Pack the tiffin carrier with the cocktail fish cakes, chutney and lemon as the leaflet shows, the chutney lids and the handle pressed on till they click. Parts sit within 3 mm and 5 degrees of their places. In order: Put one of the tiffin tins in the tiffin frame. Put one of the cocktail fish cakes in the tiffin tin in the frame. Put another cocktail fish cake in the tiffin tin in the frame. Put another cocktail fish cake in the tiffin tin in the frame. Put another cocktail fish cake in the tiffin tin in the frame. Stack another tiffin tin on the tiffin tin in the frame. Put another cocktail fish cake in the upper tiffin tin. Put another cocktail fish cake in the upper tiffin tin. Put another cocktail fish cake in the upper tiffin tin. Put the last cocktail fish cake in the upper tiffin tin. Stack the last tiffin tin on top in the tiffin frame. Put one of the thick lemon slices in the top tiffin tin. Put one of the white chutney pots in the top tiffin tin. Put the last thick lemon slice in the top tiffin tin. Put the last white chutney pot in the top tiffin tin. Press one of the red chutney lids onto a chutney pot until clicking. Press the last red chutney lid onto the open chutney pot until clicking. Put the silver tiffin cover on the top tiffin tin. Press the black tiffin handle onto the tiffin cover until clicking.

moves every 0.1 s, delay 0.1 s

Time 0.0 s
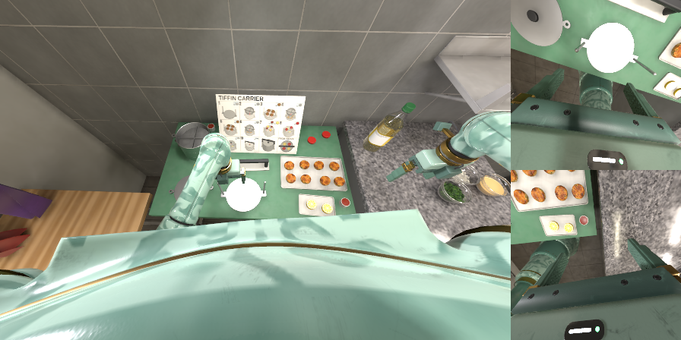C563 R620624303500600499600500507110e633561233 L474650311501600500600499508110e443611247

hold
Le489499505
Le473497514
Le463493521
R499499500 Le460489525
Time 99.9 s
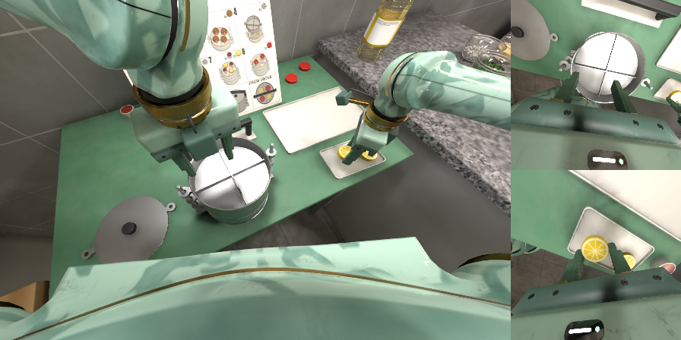C563 R561599310500600500544500590046e625544276 L477567285499600503589499546060e407494282

R462466484499497500500 L449504510502501502500
R461468483499497500500 L449505512502501502500
R460469482499497500500 L450506514503501502500
R458471482500497500500 L452507517503501502500
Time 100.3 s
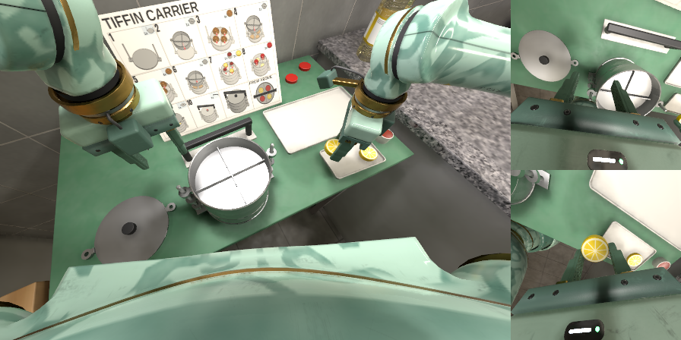C563 R545583303500600500540500592046e616536288 L455568289497600507589499545060e387501270

R457472482500497500500 L453508520503500503500
R457474481499497500500 L454509524503500503500
R456477481499497500500e453476522 L456510527503501502500
R454481480e449480519 L458511529503501502500
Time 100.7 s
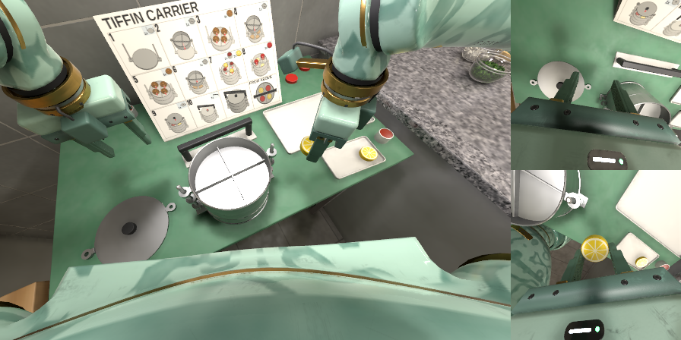C563 R527571295501600500536500593046e598523301 L434572298495599511590499544060e373512258

R452487480499497501500 L460512532503501502500
R454500481500497501500 L463512535503501502500
R460513482500497501500 L466513537503500502500
R474521488 L469514539503500502500
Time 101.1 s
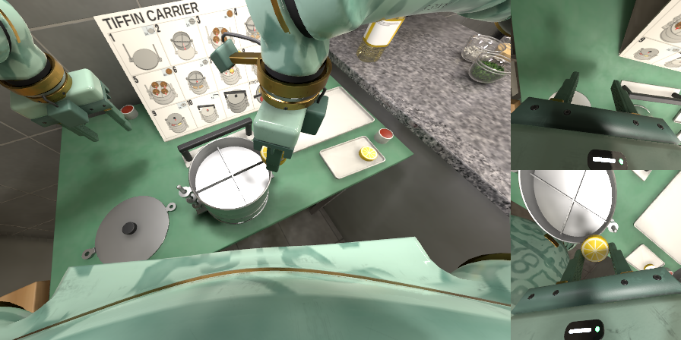C563 R506566287501600500532500595046e575516308 L417577313494599515591499542060e369520254

R488524494499499501500 L471514540502501501500
R496516498 L474515542501501501500
R499505499500499501500 L476516543501501501500
L478517543
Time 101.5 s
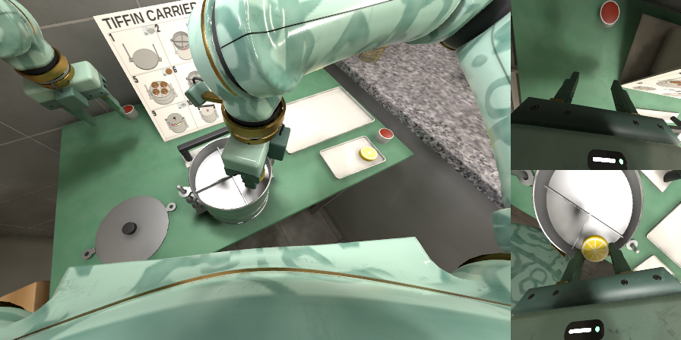C563 R499575283501600499530501595046e566521310 L404584330493598516591500542060e370524259

L481519543501501500500
L484522543
L486525539501501501500
L491524528
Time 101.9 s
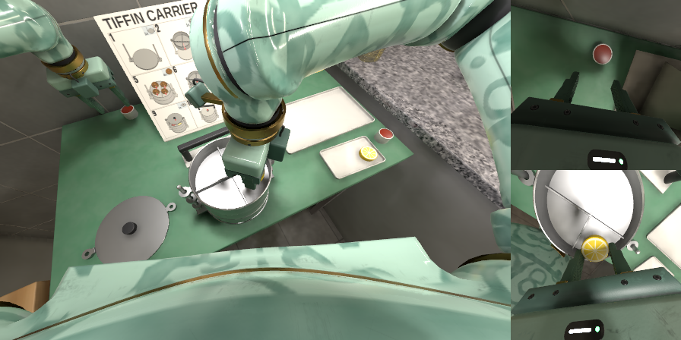C563 R499575283501600499529501596046e566521310 L395592349494598516591499540060e378529271

L495521517502501501500
L498512508
hold
hold
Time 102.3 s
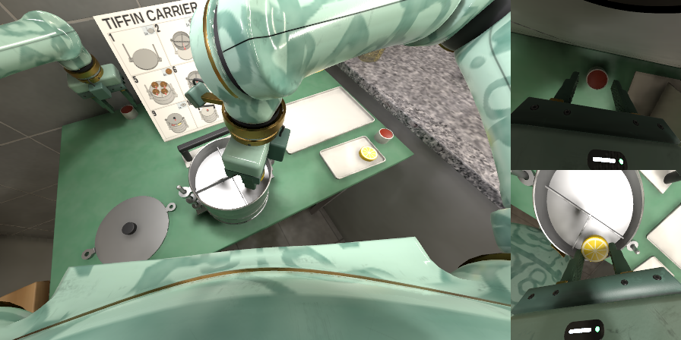C563 R499575283500600499529501596046e566521310 L392601358493598517592500539060e383534278

hold
hold
hold
R500509500e499511502
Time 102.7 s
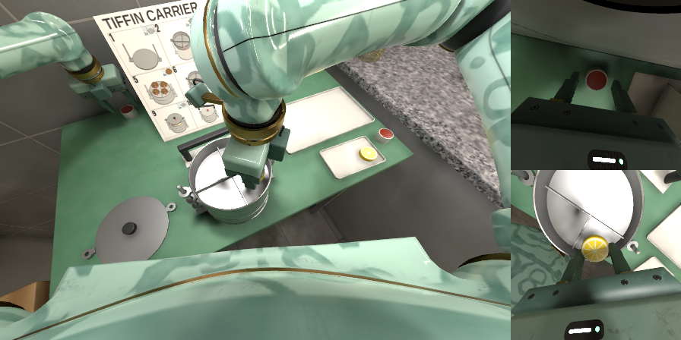C563 R499575283500600499529501596046e566522310 L393601358493598518592500539060e383534278

R500519500e498520503
R500523500
R500522500
R501516499
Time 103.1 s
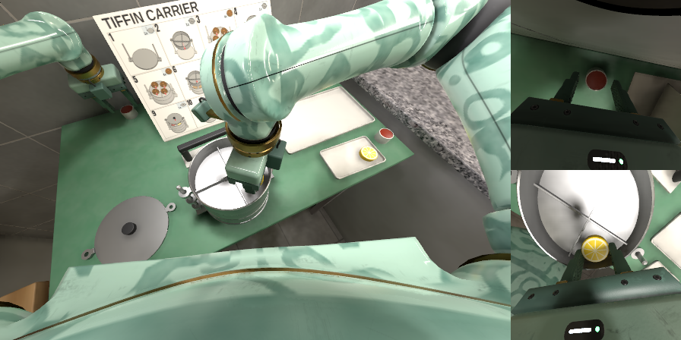C563 R499583284501600499529501596046e566528311 L393601358493598518592500539060e383534278

R501508499500500501508
R500503499
R500501499
hold
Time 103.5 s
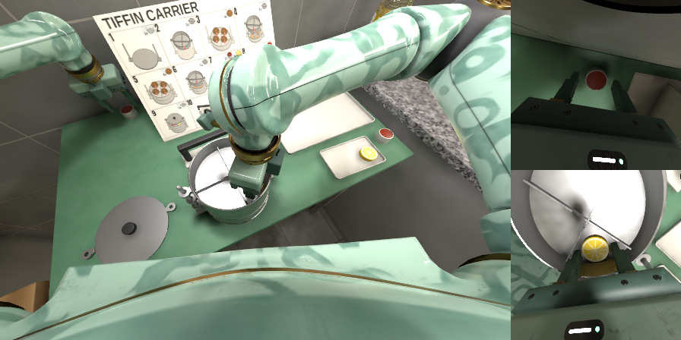C563 R499587283500600499529501596054e566532311 L393601358493598518592500539060e383534278

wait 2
R500485500 L501504500
R500469500 L502508500
R500461499500500499500e499468496 L501509500
R501462499e500471495 L500507499
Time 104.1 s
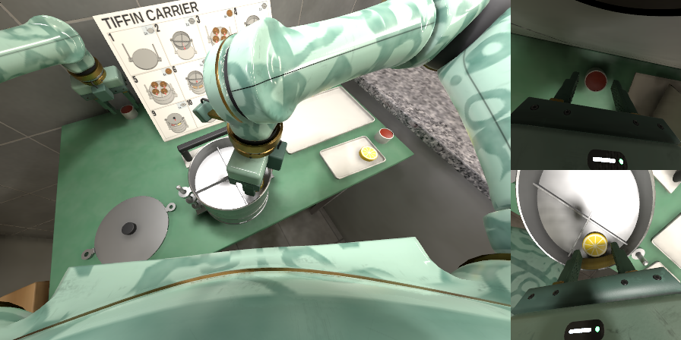C563 R499582284500600499529501596054e566526311 L393602358493598518592500539060e383535278

R500476499 L500504499
hold
R500499500500500500500
L500499500500500500475
